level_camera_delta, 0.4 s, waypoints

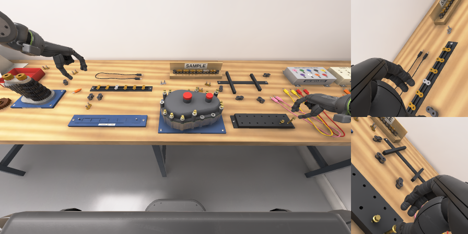R 463 380 308, -2 99 12, -17 -12 98, 17, tips 12 25 105, 20 54 105, 5 54 105, -8 34 55, -18 33 50. L -360 278 417, 1 100 0, -39 0 -92, 46, tips 13 -10 104, 20 -69 105, 5 -68 105, -8 -34 55, -18 -33 50. Base. Head 0 53. Camera 1350, 0 80 60, 100 0 0

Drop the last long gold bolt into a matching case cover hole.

R510516498500500500500t500500500i500500500m500500500r500500500l500500500 L499500500500500500501t500500500i500500500m500500500r500500500l500500499
